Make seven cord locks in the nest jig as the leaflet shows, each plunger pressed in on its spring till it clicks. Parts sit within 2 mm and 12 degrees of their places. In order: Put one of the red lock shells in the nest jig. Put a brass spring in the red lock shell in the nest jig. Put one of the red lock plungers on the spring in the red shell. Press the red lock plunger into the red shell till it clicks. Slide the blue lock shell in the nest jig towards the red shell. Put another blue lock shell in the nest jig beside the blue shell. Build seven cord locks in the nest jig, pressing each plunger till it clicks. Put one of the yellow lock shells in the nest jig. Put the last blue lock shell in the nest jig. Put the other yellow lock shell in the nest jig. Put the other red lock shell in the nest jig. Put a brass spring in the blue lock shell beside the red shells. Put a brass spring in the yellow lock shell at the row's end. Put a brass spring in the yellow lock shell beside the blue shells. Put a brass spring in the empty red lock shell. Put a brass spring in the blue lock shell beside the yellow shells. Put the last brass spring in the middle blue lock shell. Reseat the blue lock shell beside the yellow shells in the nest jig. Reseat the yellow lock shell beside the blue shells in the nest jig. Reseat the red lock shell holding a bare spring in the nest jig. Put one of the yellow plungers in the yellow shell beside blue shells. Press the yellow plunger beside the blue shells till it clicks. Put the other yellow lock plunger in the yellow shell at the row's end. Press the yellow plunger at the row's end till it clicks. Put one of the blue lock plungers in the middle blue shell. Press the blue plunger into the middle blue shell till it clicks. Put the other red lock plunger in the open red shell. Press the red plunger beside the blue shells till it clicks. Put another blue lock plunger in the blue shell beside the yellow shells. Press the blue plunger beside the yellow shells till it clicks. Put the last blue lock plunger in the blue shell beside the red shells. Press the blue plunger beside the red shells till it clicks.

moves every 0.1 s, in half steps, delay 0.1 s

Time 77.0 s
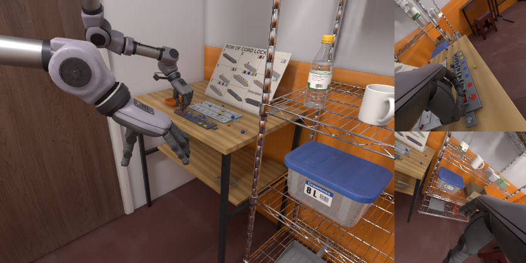C527 R477571364500600500597500525096t515488623i526605624m505606625r484606622l460602603e376501350 L481612533500600500424500565000t515461609i521448610m505456567r488459559l473461554e405525514

L500500500500496500500
hold
L498500500500496502500
hold
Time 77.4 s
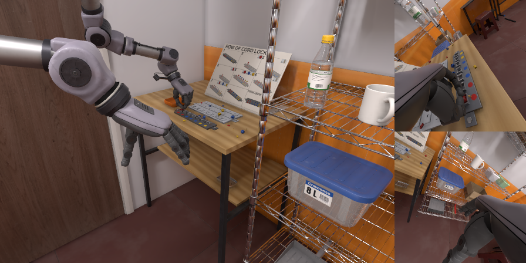C527 R477571364500600500597500525096t515488623i526605624m505606625r484606622l460602603e376501350 L481612533500600500423500564000t515461609i521448610m505456567r488459559l473461554e404525514

L500500500500500500500
hold
hold
Lt501497499i500503498m500500499
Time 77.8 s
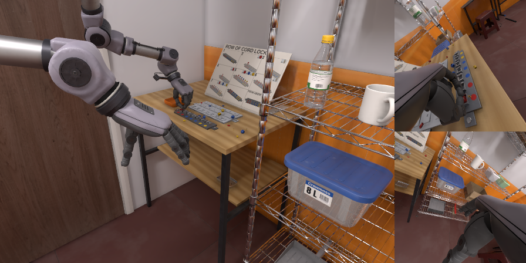C527 R477571364500600500597500525096t515488623i526605624m505606625r484606622l460602603e376501350 L481612533500600500422500563000t515461609i521448610m505456567r488459559l473461554e404525514

Lt500499499i500501499m500500499
Lt500501500i500499500m500500501
Lm500500501
Lt500502500i500498500
